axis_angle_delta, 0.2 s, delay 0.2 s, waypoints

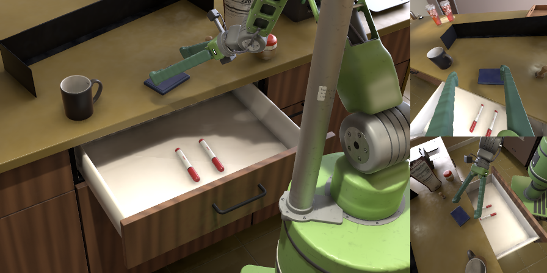R 555 534 310, 26 75 -61, 93 -37 -5, 140. Camera -936 221 1416, 73 10 -67, 16 -99 2

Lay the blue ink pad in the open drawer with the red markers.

position: 4.9 1.3 -3.5; rotation: -0.60 0.04 -0.80 11.9
